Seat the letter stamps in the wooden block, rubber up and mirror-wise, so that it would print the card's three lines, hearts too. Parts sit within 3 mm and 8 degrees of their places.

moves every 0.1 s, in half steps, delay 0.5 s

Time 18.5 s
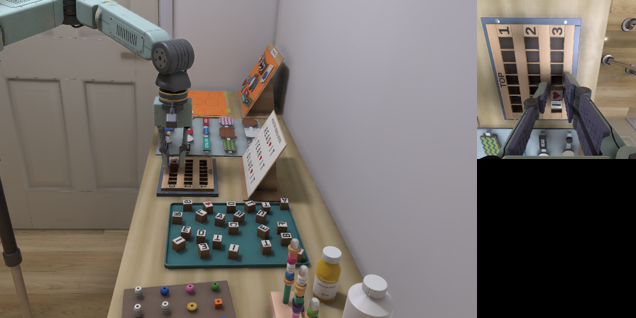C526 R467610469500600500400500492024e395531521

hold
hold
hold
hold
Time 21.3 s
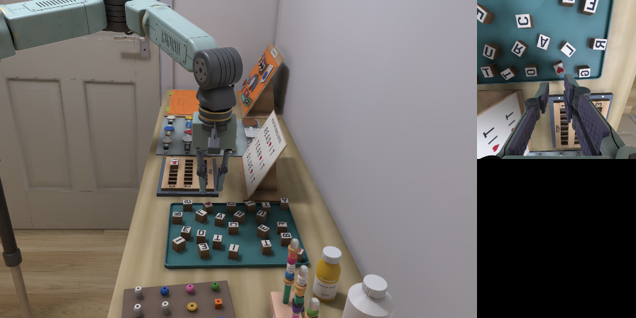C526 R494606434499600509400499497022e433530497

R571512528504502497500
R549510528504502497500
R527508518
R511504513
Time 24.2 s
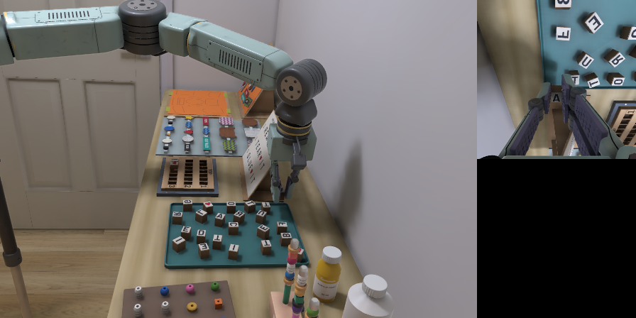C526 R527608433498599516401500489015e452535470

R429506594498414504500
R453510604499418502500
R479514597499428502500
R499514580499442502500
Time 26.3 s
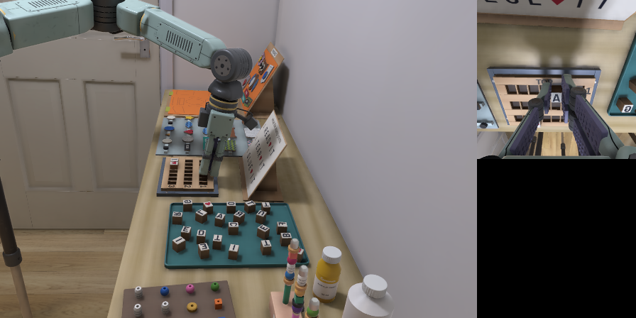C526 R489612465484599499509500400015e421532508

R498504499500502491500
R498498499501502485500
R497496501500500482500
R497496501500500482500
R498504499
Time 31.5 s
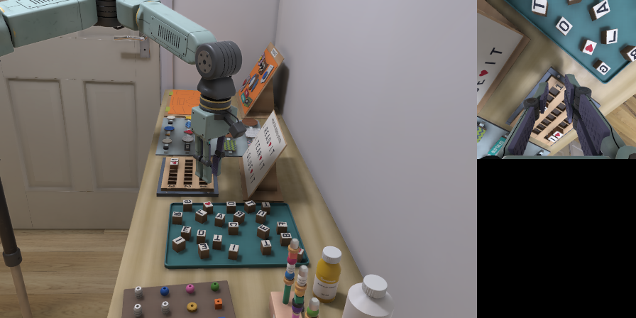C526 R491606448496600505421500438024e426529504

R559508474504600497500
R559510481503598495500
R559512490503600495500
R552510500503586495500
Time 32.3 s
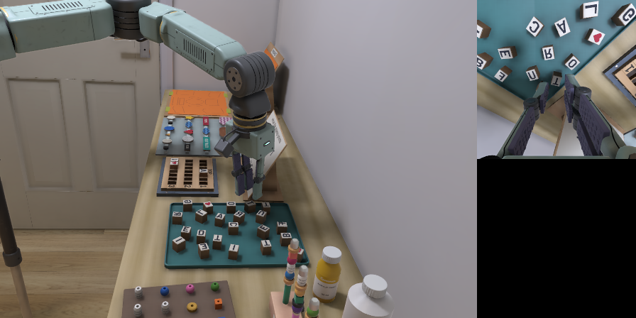C526 R513607433510599509434500575024e442532488

hold
R500500500
hold
R500502500
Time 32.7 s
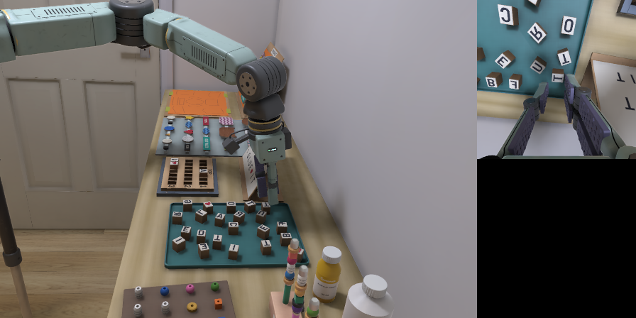C526 R522609433517599504479500598024e442536487

R500512500
R500522500
R500522500
R500516500500500500486
R500508500
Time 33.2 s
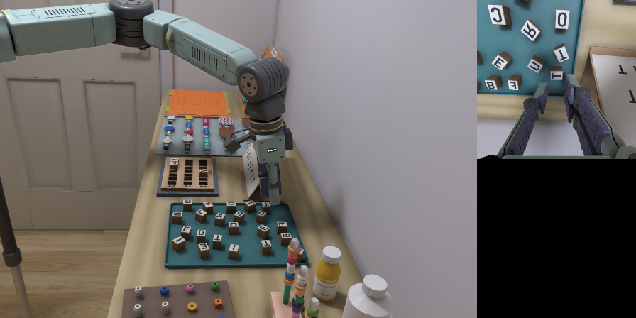C526 R524610433518598503487500599024e442536487

hold
hold
hold
hold
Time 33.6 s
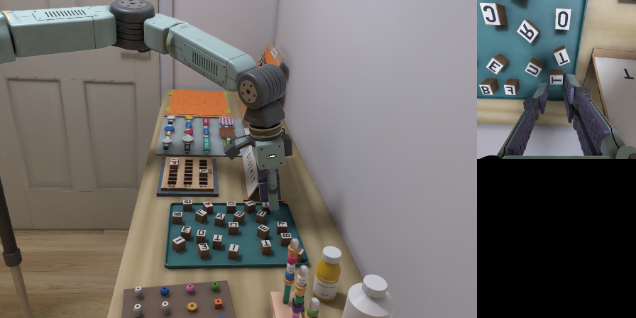C526 R524613434518598503487500599024e443538487

hold
R500490500
R500478500
R500468500e495492504
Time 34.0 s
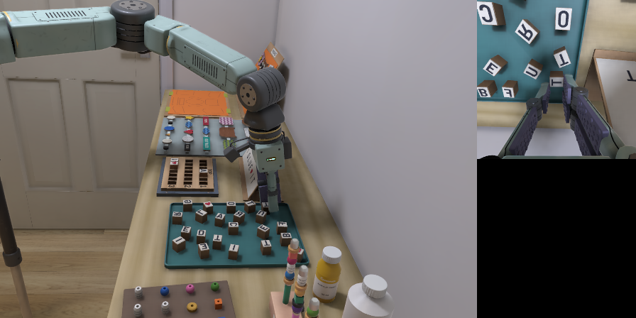C526 R524614433518598503487500599018e443538487

R498468499500498500500
R482478495500490500500
R462486491500480500500
R432488492500466500500
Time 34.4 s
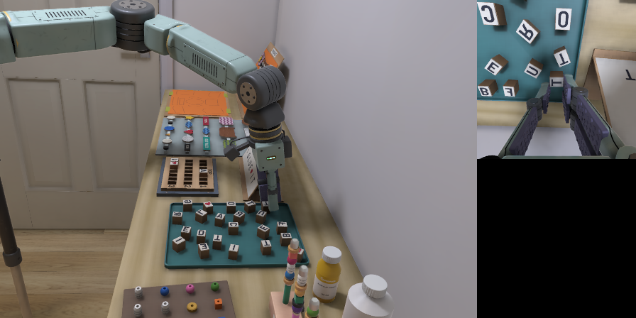C526 R524613433518598503487500599018e443538487

R408486500499454502500
R399486517499448502500
R395488533499446502500
R396492548499446502500
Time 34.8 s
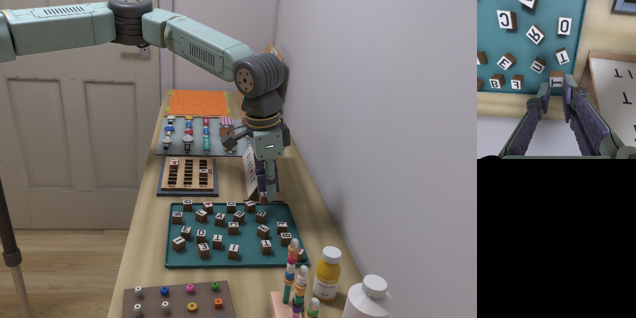C526 R521607433518598504482500598018e442535488

R402494559499444502500
R409498570499442502500
R418500579501444503500
R425502587501444503500e421494549
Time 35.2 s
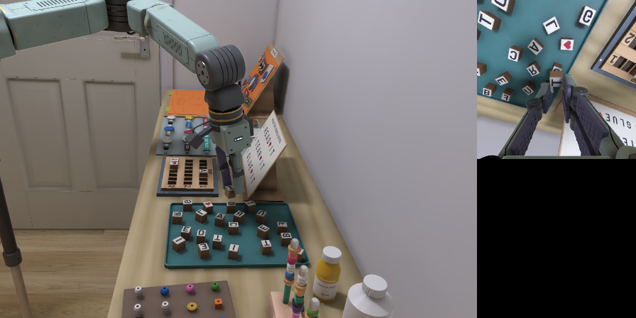C526 R504604433517598508454500589018e435530495

R434504597501444503500
R450508600499444502500
R464510603499446502500
R482512596502452501500
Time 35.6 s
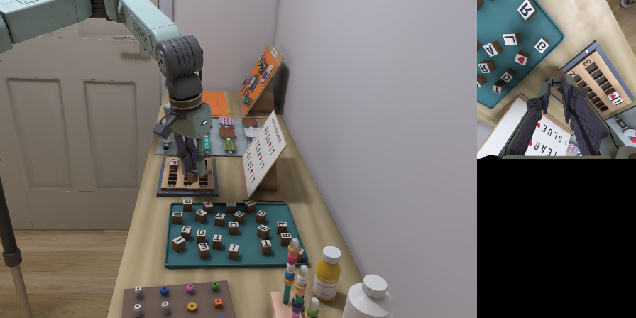C526 R480603448512598514419501558018e420524507

R496512577502462501500
R505510552500474500500
R507506531500486500500
R503502511502494501500
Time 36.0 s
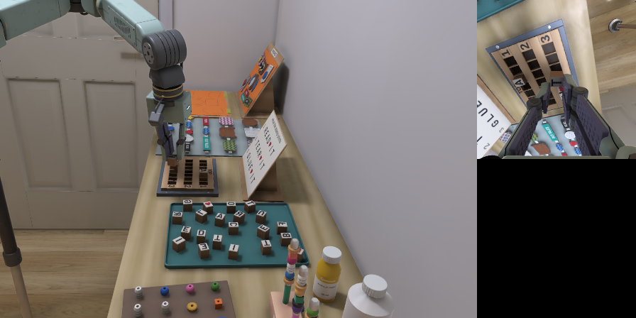C526 R467604469504598517402500519018e402523517

R501500503
hold
hold
R501512498
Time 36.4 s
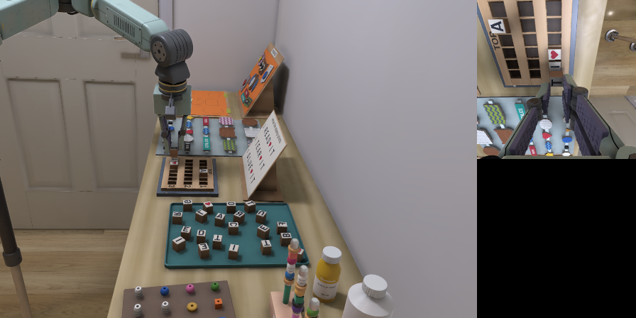C526 R466607484499598517400500493018e392524520

R501524498
R500524500
R500518500
R498512499
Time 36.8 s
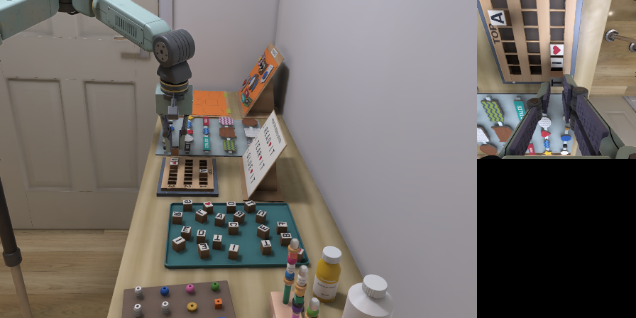C526 R466607484498598518400500492018e393524520

R500508500
hold
hold
R500504500
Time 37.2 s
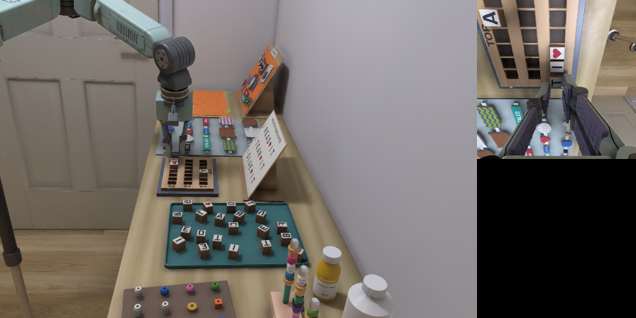C526 R466610484498598518400499492018e394526520

R500502500500500500510
R500500500500500500506
hold
hold
R500498500
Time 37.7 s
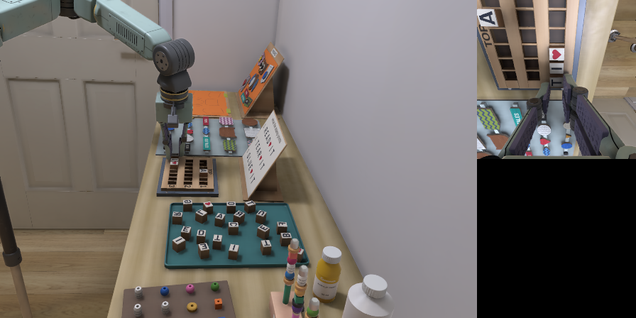C526 R466612484498598518400500492018e394527520

R500484500
R500472500500500500476
R500480500
hold
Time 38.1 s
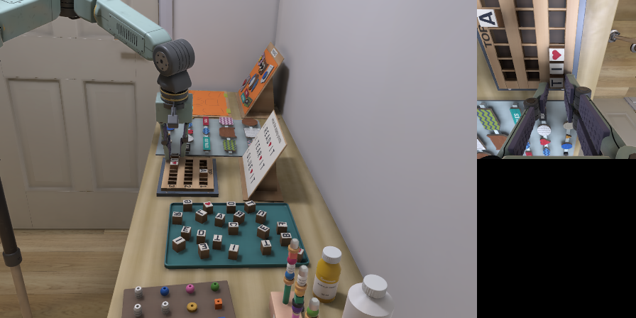C526 R466612484498598518400500492024e394527520

R500500500
hold
hold
R500502500496500498500
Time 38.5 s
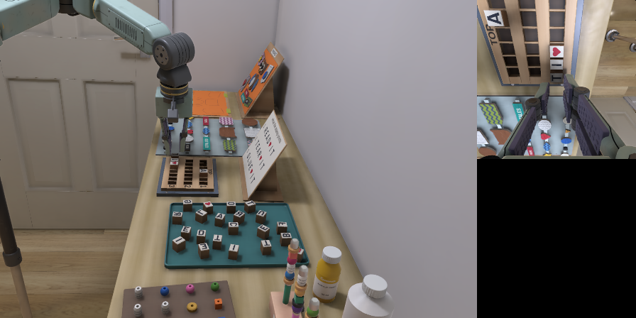C526 R466608484498598518400500492017e393525520

R501506498480500499500
R500512496465500498500
R501526498474500498500
R500538500
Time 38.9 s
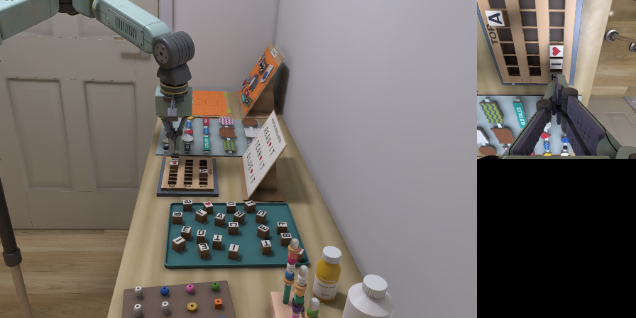C526 R466608484498598518400500492000e393524520

R498530499
hold
hold
R498506499
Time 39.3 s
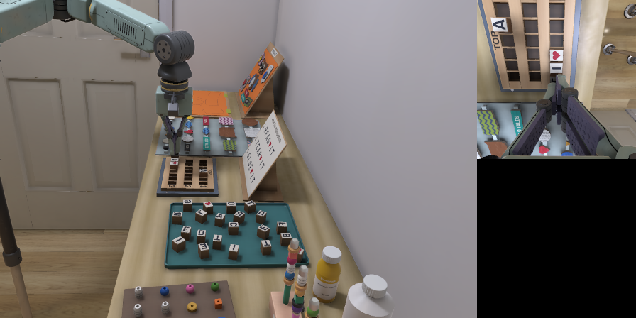C526 R466610484500600502400500492000e388529522

R500492496502500501518
R509484482502504501500
R522482466500510500500
R538484443500518500500e560504484
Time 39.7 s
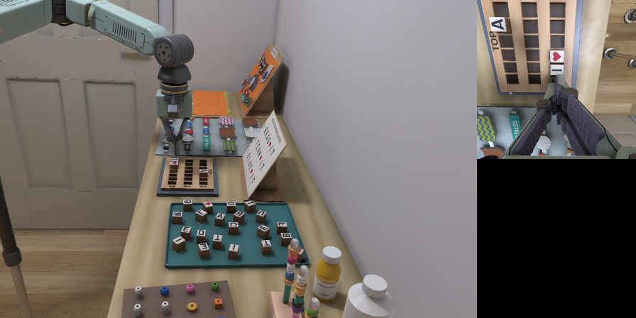C526 R466611484501600500400501492000e386532523

R553486424500524500500
R560490410500526500500
R561492408500526500500
R563494404500528500500
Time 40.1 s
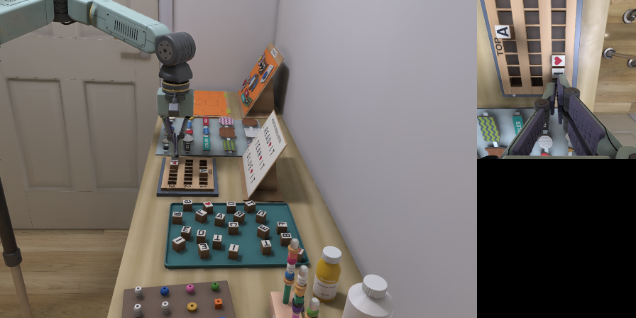C526 R468609481500600500400500494005e388531522

R563496404501528498500
R563498404501528498500
R563502409498526499500
R565504405498526499500
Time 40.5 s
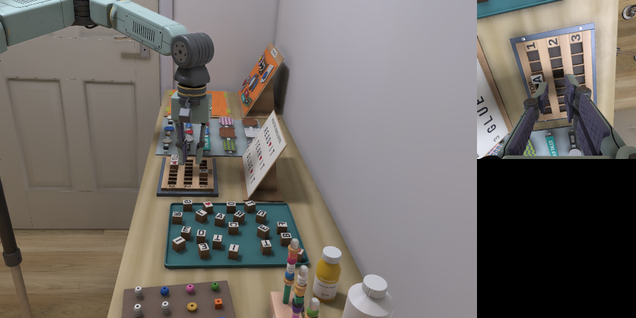C526 R479607464500600500401500512024e404532517

R562506406501528498500
R562506406501528498500
R560510410499526497500
R554512422499522497500
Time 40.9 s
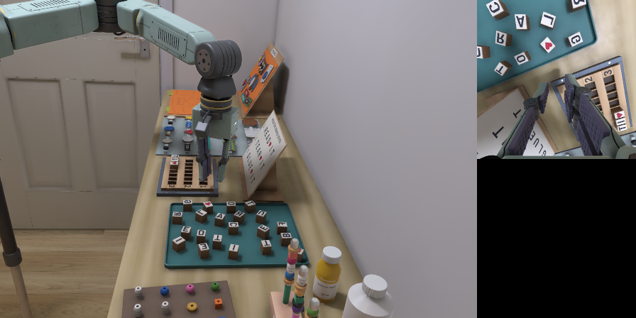C526 R494606443499600500406499533024e425532505

R546514434498520499500
R530512459498514499500
R515508481499506497500
R508504493
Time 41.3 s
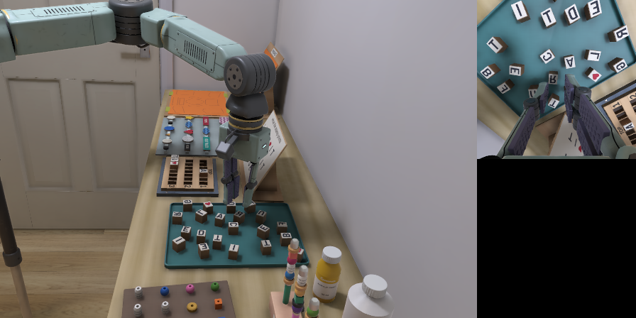C526 R507607423499600501414499552024e442535487

hold
hold
hold
R499500502500502500500
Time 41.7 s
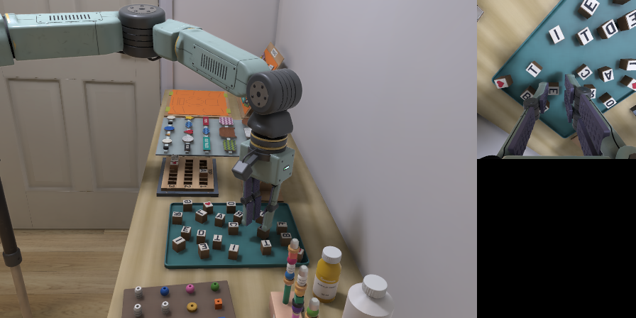C526 R516610411499600500422499562024e451538473

hold
R498506499
R498518499
R498524499
